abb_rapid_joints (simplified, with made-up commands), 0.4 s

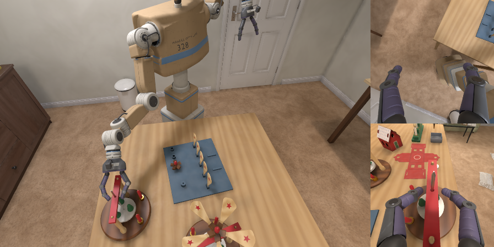R joints 25 15 78 76 -23 -50 68, 365 -767 178, 61 -55 -57, -66 -75 1, 38, tips 0 -27 146, 0 28 147. L joints 6 136 26 144 -46 30 -109, 290 301 459, 33 -11 -94, -23 -97 3, 126, tips 0 75 146, 0 -74 147. Torso joints 600. Base. Camera 811 -807 920, -49 50 -71, 74 67 -3
T_ROB_R: MoveAbsJ [24.7,15.4,78.4,75.6,-22.9,-50.3,68.4], v10, fine, tool0;
T_ROB_R: g_MoveTo 38.3;
T_ROB_R: Set_thumb [0.0,-27.4,146.2];
T_ROB_R: Set_index [0.0,27.5,146.6];
T_ROB_L: MoveAbsJ [6.1,136.5,25.7,143.6,-46.5,29.6,-108.8], v10, fine, tool0;
T_ROB_L: g_MoveTo 126.1;
T_ROB_L: Set_thumb [0.0,74.6,146.0];
T_ROB_L: Set_index [0.0,-74.1,146.5];
Set_torso [600.2];
Set_base [0.0,0.0,0.0];

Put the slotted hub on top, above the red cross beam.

T_ROB_R: MoveAbsJ [24.9,11.1,82.9,87.3,-29.8,-57.7,71.6], v150, fine, tool0;
T_ROB_R: g_MoveTo 28.8;
T_ROB_R: Set_thumb [0.0,-22.5,145.1];
T_ROB_R: Set_index [0.0,21.5,145.1];
